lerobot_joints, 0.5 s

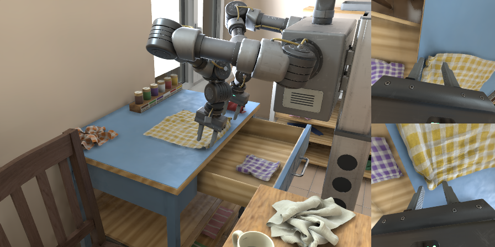R joints 102 0 -121 129 -65 -19 125, 385 -74 798, 21 0 -98, 98 0 21, 45. L joints 102 18 -128 142 -64 -29 117, 369 197 797, 21 0 -98, 98 1 21, 45. Torso joints 655. Base. Camera -115 1179 1385, 46 -78 -43, -87 -50 -1
{"right_j1.pos": 101.9, "right_j2.pos": -0.1, "right_j3.pos": -120.7, "right_j4.pos": 128.9, "right_j5.pos": -65.2, "right_j6.pos": -19.0, "right_j7.pos": 124.7, "right_grip.pos": 41, "left_j1.pos": 102.5, "left_j2.pos": 18.3, "left_j3.pos": -128.4, "left_j4.pos": 141.8, "left_j5.pos": -63.8, "left_j6.pos": -28.7, "left_j7.pos": 117.1, "left_grip.pos": 41, "t1.pos": 655.1, "forward.pos": 0.0, "left.pos": 0.0, "turn_left.pos": 0.0}

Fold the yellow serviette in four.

{"right_j1.pos": 106.0, "right_j2.pos": 2.1, "right_j3.pos": -117.8, "right_j4.pos": 130.5, "right_j5.pos": -65.0, "right_j6.pos": -13.6, "right_j7.pos": 123.9, "right_grip.pos": 41, "left_j1.pos": 107.6, "left_j2.pos": 20.4, "left_j3.pos": -126.1, "left_j4.pos": 143.2, "left_j5.pos": -63.4, "left_j6.pos": -21.9, "left_j7.pos": 116.1, "left_grip.pos": 41, "t1.pos": 656.3, "forward.pos": 0.0, "left.pos": 0.0, "turn_left.pos": 0.0}
